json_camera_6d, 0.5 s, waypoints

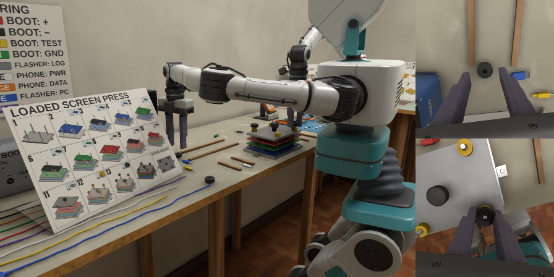R 335 -57 1193, 1 96 28, 94 -11 33, 27. L -111 19 1124, 1 96 28, 81 16 -56, 47. Base. Camera 390, -1 -96 -28
{"right": {"position": [0.335, -0.057, 1.193], "rotation": [-0.343, -0.260, 0.903, 0.939, -0.109, 0.325], "gripper": 0.027}, "left": {"position": [-0.111, 0.019, 1.124], "rotation": [0.584, -0.234, 0.778, 0.812, 0.157, -0.562], "gripper": 0.047}, "base": [0.000, 0.000, 0.000]}

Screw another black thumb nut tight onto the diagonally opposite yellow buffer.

{"right": {"position": [0.335, -0.057, 1.192], "rotation": [-0.035, -0.287, 0.957, 0.999, -0.022, 0.030], "gripper": 0.038}, "left": {"position": [-0.111, 0.019, 1.124], "rotation": [0.596, -0.233, 0.768, 0.803, 0.160, -0.575], "gripper": 0.047}, "base": [0.000, 0.000, 0.000]}
